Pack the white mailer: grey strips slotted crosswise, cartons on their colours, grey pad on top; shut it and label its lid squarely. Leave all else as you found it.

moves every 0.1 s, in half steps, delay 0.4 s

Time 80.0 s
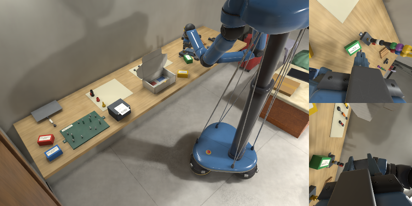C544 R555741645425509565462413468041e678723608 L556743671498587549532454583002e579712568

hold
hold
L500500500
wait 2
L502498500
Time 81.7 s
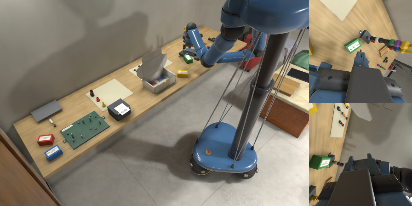C544 R555741645425509565462413468041e678723608 L558740670498587549532454583002e580712567

hold
L500498500
hold
hold
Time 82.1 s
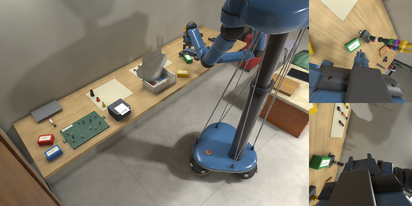C544 R555741645425509565462413468041e678723608 L558738669498587549532454583002e580712567

hold
L500498498
L498496498
L498494498
L497492496
L495490497
L495490495
L497490495
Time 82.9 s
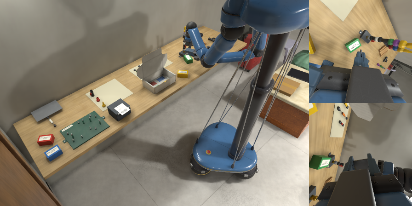C544 R555741645425509565462413468041e678723608 L558738669498587549532454583002e580712567

L497490496
L495490497
L495490497
L497490496
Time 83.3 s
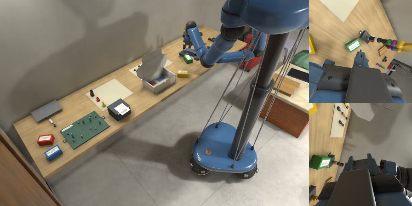C544 R555741645425509565462413468041e678723608 L557736668498587549532454583002e580712567

L497490496
L497490495
L495490495
L495490497
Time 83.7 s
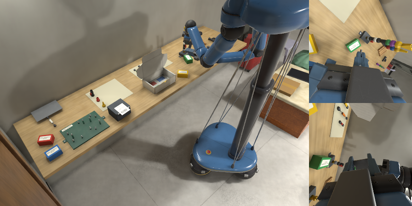C544 R555741645425509565462413468041e678723608 L556734667498587549532454583002e579712567

L497492496
hold
L500498498
hold
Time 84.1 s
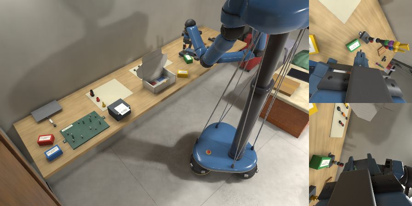C544 R555741645425509565462413468041e678723608 L555731666498587549532454583002e578712567

hold
R500500500500500500521
hold
hold
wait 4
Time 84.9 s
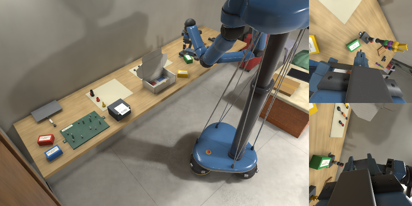C544 R555741645425509565462413468041e678723608 L555731666498587549532454583002e578712567

hold
hold
R505498495
R514498489
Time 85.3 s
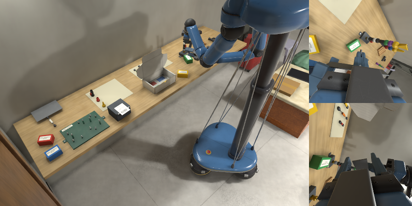C544 R555741645425509565462413468062e678723608 L555731666498587549532454583002e578712567

R524498479
R533494471
R538494468
R536494468
R526498476
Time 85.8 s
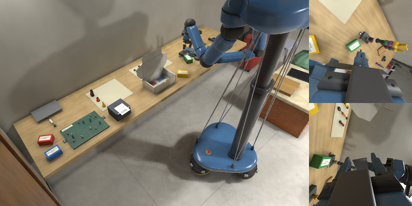C544 R557741643425509565462413468062e681722610 L555731666498587549532454583002e578712567

R516498487
R507498493
R502500498
hold
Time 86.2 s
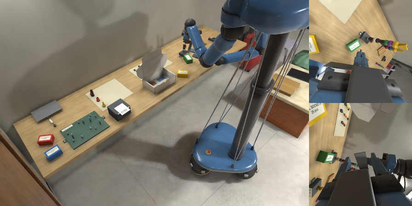C544 R565740636425509565462413468062e687720614 L555731666498587549532454583002e578712567

hold
hold
L488500490498500502500
L471504479497502505500
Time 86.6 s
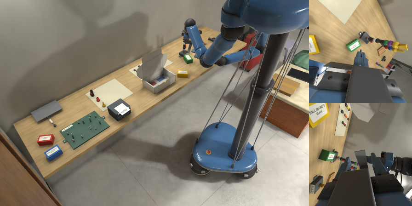C544 R566740635425509565462413468062e687720615 L555731666498587549532454583002e578712567

L449510459495504507500
L429512441492504512500
L415514423491504514500
R498500498500500500532 L408516410489506515500
R493502504496504501500 L411516402489508515500
